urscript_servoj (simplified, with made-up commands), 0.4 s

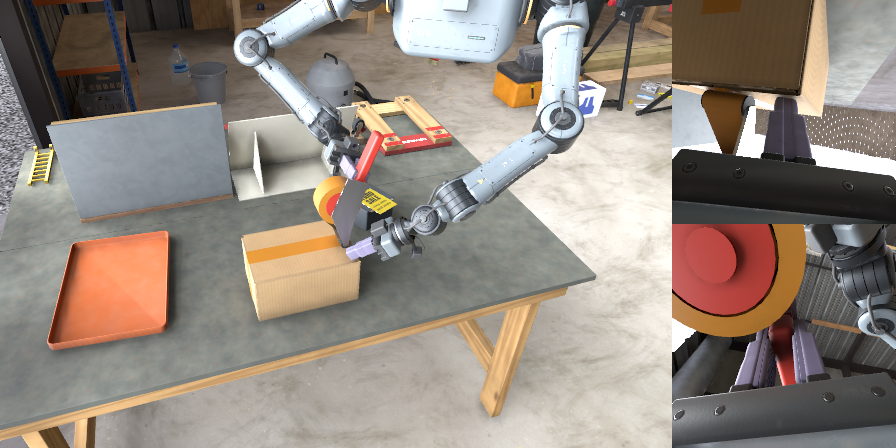R joints 32 62 -97 119 53 -3 19, 446 -157 326, 85 52 1, -48 79 -39, 22. L joints 53 10 -90 59 -22 12 46, 530 -146 153, 13 -82 -56, 99 16 1, 0. Torso joints 584. Base. Camera 1478 48 999, -76 -19 -62, -25 97 1
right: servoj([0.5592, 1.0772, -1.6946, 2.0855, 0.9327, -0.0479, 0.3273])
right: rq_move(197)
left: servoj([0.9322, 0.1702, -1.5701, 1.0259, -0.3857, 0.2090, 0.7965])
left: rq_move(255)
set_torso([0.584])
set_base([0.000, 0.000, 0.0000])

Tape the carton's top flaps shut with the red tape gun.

right: servoj([0.4823, 0.9247, -1.7396, 2.0975, 1.0157, -0.0895, -0.1218])
right: rq_move(255)
left: servoj([0.9293, 0.1683, -1.5763, 1.0222, -0.3936, 0.1964, 0.8001])
set_base([0.000, 0.000, 0.0001])
